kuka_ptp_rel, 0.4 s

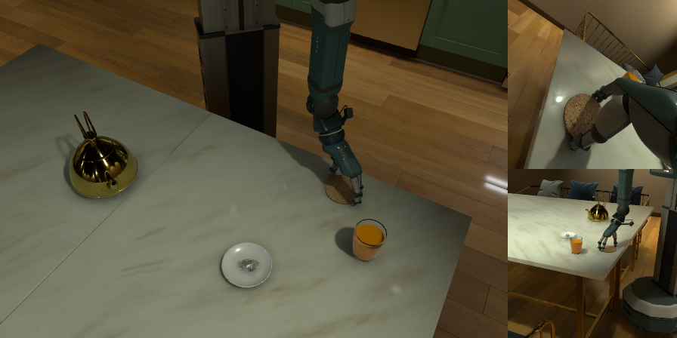R joints -15 84 94 -36 0, 540 143 15, 1 0 -100, 97 26 1, 93, tips 15 -5 124, 21 103 125, 4 103 125. Torso joints 847. Camera 1202 -254 909, -65 15 -75, 24 97 -1

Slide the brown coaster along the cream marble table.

PTP_REL {A1 0.06, A2 -1.26, A3 1.38, A4 -0.13, A5 -0.05}
GRIP(96.0)
SET_thumb({thumb_x 0.2, thumb_y -6.0, thumb_z -0.1})
SET_index({index_x 0.2, index_y 4.2, index_z -1.0})
SET_middle({middle_x 0.0, middle_y 6.1, middle_z -0.3})
